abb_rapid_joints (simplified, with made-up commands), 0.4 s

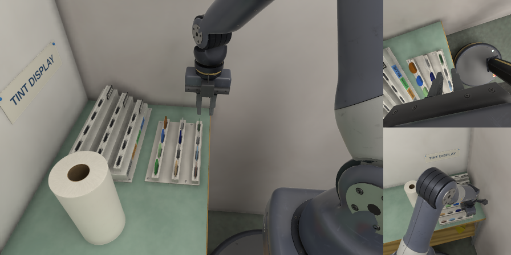R joints 56 41 96 0 43 -145, 296 -348 103, 0 1 -100, -100 1 0, 22. Torso joints 486. Base. Camera 317 182 563, 2 -71 -71, -100 -6 3
MoveAbsJ [55.9,40.9,96.2,0.1,43.4,-145.4], v10, fine, tool0;
g_MoveTo 22.4;
Set_torso [485.7];
Set_base [0.0,0.0,0.0];

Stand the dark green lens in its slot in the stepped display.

MoveAbsJ [56.0,51.7,91.1,0.1,37.5,-145.4], v200, fine, tool0;
Set_base [0.0,0.1,0.0];
